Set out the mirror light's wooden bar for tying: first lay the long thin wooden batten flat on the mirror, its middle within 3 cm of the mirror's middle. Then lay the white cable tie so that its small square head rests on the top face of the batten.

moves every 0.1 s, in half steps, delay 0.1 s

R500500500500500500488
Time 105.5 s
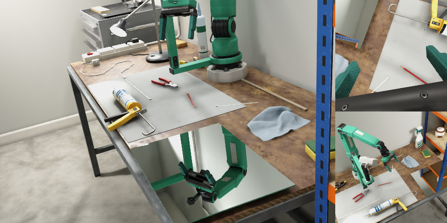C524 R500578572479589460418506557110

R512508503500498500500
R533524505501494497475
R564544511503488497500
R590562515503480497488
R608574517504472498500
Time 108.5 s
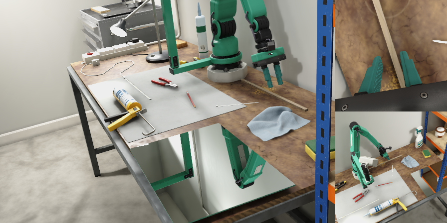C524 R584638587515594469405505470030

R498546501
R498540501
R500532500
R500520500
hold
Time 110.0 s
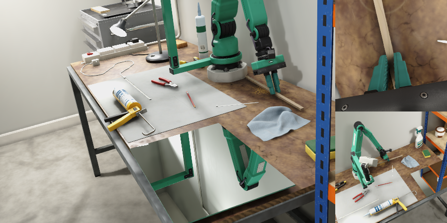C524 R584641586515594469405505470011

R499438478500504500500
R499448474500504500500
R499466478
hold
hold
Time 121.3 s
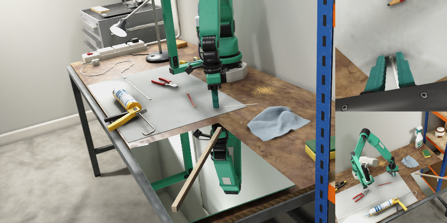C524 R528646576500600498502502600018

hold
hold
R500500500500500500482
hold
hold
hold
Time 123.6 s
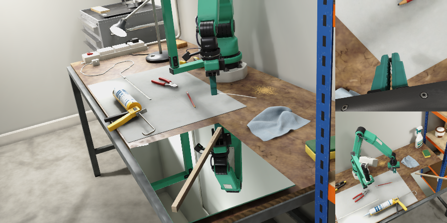C524 R527630571499600498505502600005

R485464393490574498500
R483472374488588497500
R481480366487594495500
R480488362486598493500
R481494360486600493500
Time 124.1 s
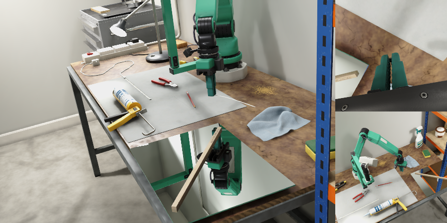C524 R524624550498600492555508583005

R481500360485600491500
R481504360484600489500
R479508360484598488500
R481510360483598486500
R482516361485596485500
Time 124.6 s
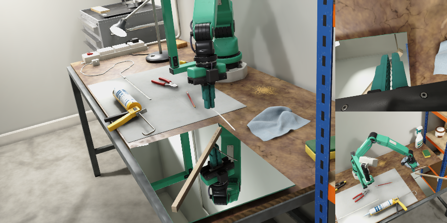C524 R520625522497599484595508529005

R481522366485590485500
R483530378487578486500
R486536396488564488500
R491540421491544491500
R492538444493528494500
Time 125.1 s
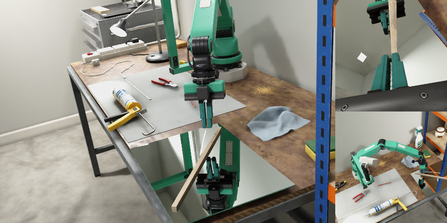C524 R516629498496597478597498474005

R496528467
R497516484497506499500
hold
hold
hold
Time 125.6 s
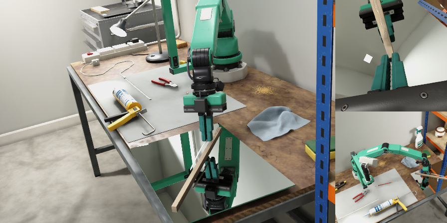C524 R516634492495597476594496466005

hold
R498512501
R498522501
R498528501
R498524501500500500519
hold
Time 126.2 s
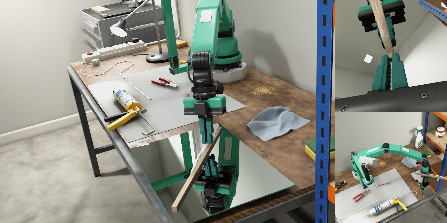C524 R515637492495597476594496466005

R500508500
hold
hold
R500500500
hold
hold
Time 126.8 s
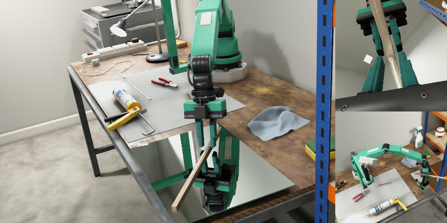C524 R515638492495597476594496466024

R501482502
R500462504498500501511
R502438510494500501500
R504424518490500502525
R505420526487500501500
R505422531486500502512
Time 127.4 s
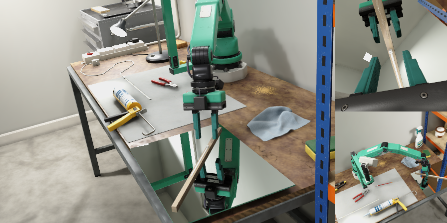C524 R516629494495596473594496466049

R506430532484500503500
R505442531484500503500
R504462523
hold
hold
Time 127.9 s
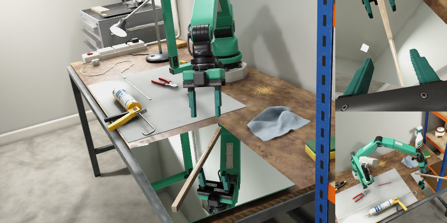C524 R517617500493593464594494466061

R501498502
hold
hold
hold
hold
